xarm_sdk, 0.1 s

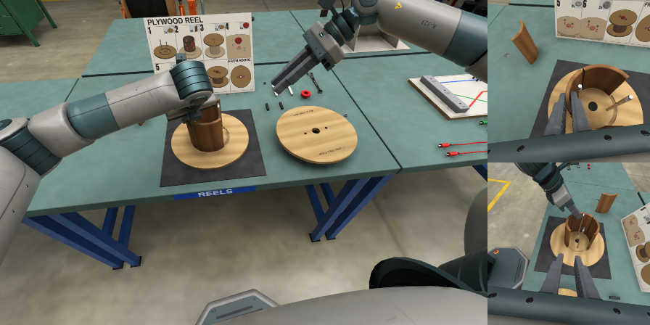R 624 -251 1102, 10 69 -72, 99 -15 -1, 24. L 688 13 992, 58 14 -80, 23 -97 0, 11. Base. Camera 129 -21 1449, 59 -16 -79, -26 -97 0
right.set_servo_cartesian([624.1, -251.4, 1102.4, -179.0, -44.3, 80.5])
right.set_gripper_position(156)
left.set_servo_cartesian([687.9, 12.9, 991.8, -179.8, -36.8, 13.4])
left.set_gripper_position(71)
base.move(0.0, 0.0, 0.0)

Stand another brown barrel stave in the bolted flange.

right.set_servo_cartesian([624.1, -251.6, 1102.3, -179.0, -44.3, 80.5])
left.set_servo_cartesian([688.5, 14.1, 991.7, -180.0, -37.2, 13.6])
left.set_gripper_position(171)
base.move(-0.1, -0.1, 0.0)
